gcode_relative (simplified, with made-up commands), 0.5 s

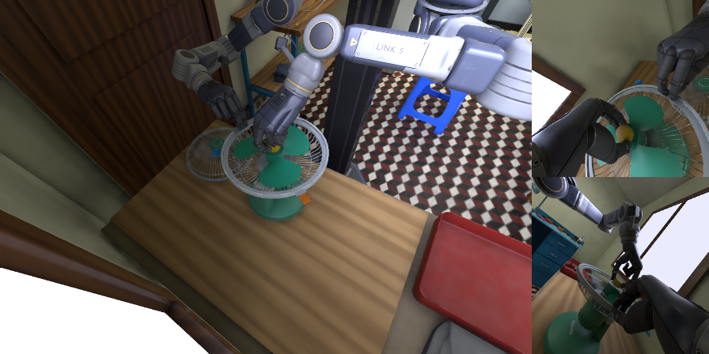R 431 -131 227, 17 63 -76, 19 74 65, 0, tips 13 41 123, 22 55 126, 4 56 125, -10 43 56, -22 41 51. L 464 0 254, 0 1 -100, -92 40 0, 24, tips 16 -28 124, 24 -67 125, 6 -66 125, -9 -40 59, -21 -40 54. Base. Camera 788 240 686, -44 -38 -82, -56 82 -8

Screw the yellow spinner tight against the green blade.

T1 G91 G1 X0.2 Y0.4 Z0.0
T2 G91 G1 X0.4 Y0.3 Z0.1 A-0.2 B0.2 C-49.0 S9.4
T2 M100 (thumb) -1.3 3.8 1.6
T2 M100 (index) 0.6 -1.4 0.8
T2 M100 (middle) 0.0 -1.3 0.3
T2 M100 (ring) 0.0 -0.5 -1.0
T2 M100 (little) -0.3 -0.9 -2.3
